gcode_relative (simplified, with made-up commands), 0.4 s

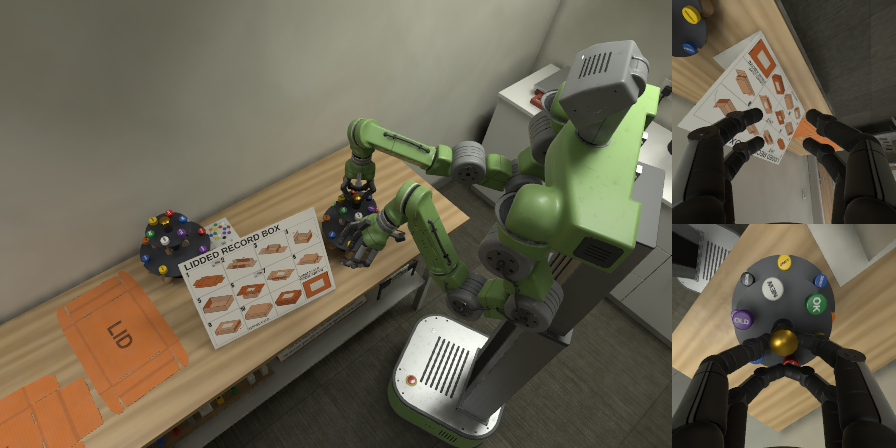R 543 -36 226, 0 0 -100, 92 40 0, 21, tips 18 -18 146, 18 18 146, -18 5 141, -18 -5 141. L 439 238 310, 47 31 -83, -55 84 0, 46, tips 19 31 147, 18 -31 146, -18 -31 147, -18 31 146. Base. Camera 174 880 1324, 27 -55 -79, -88 -48 4

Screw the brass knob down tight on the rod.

T1 G91 G1 X-14.8 Y1.6 Z-0.1 A-0.2 B-0.2 C-50.4 S5.7
T2 G91 G1 X0.0 Y0.0 Z0.0 A0.0 B0.0 C0.0 S45.9
